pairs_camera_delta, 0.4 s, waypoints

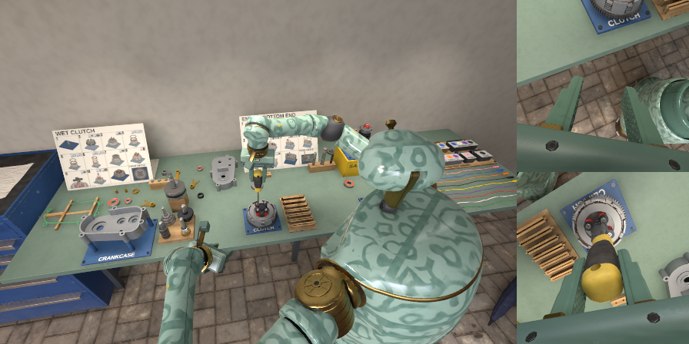R -1 23 863, 1 74 68, -100 -6 7, 32. L -116 251 758, 30 15 94, 90 28 -33, 42. Base. Camera 865, -1 -75 -67

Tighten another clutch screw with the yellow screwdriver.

R: position x=-2 y=-3 z=-3 rotation rx=-0.2 ry=-42.2 rz=-38.4 grip=-10 | L: position x=+0 y=+0 z=+0 | base forward=+0 left=+0 turn_left=+0.0
